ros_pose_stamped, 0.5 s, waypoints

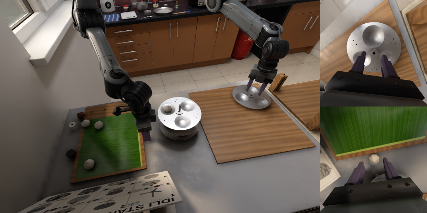R 396 -161 56, -1 0 -100, -100 5 1, 54. L 285 391 62, 0 0 -100, 72 70 0, 45. Base. Camera 755 -148 587, -67 10 -74, 20 98 -5
right_pose: {position: {x: 0.3956, y: -0.1608, z: 0.0565}, orientation: {x: 0.691, y: -0.723, z: -0.003, w: 0.002}}
right_gripper: {position: 0.0540}
left_pose: {position: {x: 0.2847, y: 0.3910, z: 0.0624}, orientation: {x: 0.390, y: 0.921, z: 0.000, w: 0.001}}
left_gripper: {position: 0.0452}
base: {forward: 0.0000, left: 0.0000, turn_left: 0.000}

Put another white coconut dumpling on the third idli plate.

right_pose: {position: {x: 0.3944, y: -0.1590, z: 0.0229}, orientation: {x: 0.690, y: -0.724, z: 0.002, w: 0.001}}
left_pose: {position: {x: 0.2845, y: 0.3912, z: 0.0624}, orientation: {x: 0.390, y: 0.921, z: -0.001, w: 0.001}}
base: {forward: 0.0002, left: 0.0000, turn_left: 0.000}
